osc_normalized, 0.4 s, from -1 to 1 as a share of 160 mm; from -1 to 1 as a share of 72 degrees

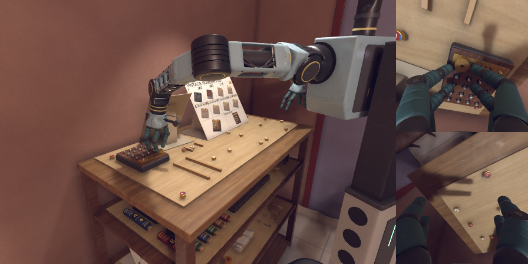R 487 -227 135, 15 0 -99, 0 100 0, 112, tips 19 -66 131, 19 66 131, -19 66 131, -19 -66 131. L 394 582 77, 11 9 -99, -67 74 0, 28, tips 18 22 131, 19 -22 131, -19 -22 131, -19 22 131. Base. Camera -429 790 418, 86 -40 -33, -43 -90 0

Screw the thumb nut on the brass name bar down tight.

[0.000, 0.000, 0.000, 0.000, 0.000, 0.000, -1.00, 0.000, 0.000, 0.000, 0.000, 0.000, 0.000, 0.000, 0.000, 0.000, 0.000, 0.000, 0.000, -0.039, 0.019, -0.013, -0.001, 0.004, 0.290, 0.50, 0.000, 0.000, 0.000, 0.000, 0.000, 0.000, 0.000, 0.000, 0.000, 0.000, 0.000, 0.000, 0.000, 0.000, 0.000]
